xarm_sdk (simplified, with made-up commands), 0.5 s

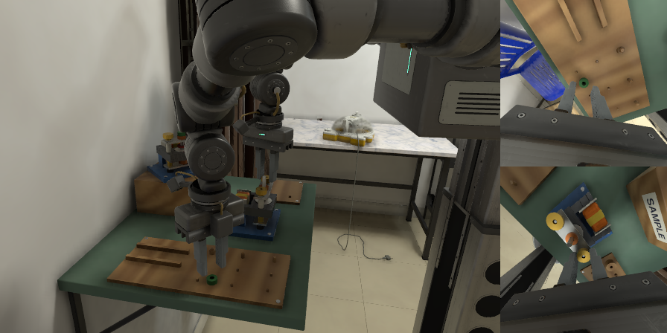R 400 2 116, 0 0 -100, 88 -47 0, 23. L 481 273 48, 0 0 -100, -72 -69 0, 29. Base. Camera 365 804 435, 9 -93 -35, -99 -10 2
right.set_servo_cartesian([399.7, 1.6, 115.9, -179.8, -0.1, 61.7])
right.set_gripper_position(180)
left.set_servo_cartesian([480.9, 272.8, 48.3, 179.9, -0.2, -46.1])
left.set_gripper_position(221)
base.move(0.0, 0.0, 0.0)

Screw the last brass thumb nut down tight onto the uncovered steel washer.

right.set_servo_cartesian([400.1, 0.8, 118.7, -180.0, 0.1, -0.5])
right.set_gripper_position(111)
left.set_servo_cartesian([480.5, 272.7, 48.4, 180.0, -0.2, -46.1])
